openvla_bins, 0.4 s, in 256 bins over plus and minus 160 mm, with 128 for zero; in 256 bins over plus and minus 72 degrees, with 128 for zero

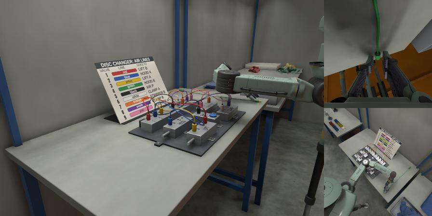R 544 -63 1235, 73 69 -1, 55 -57 61, 24. Base. Camera 362, -2 -95 -31

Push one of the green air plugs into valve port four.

129 131 130 128 128 127 0 128 128 128
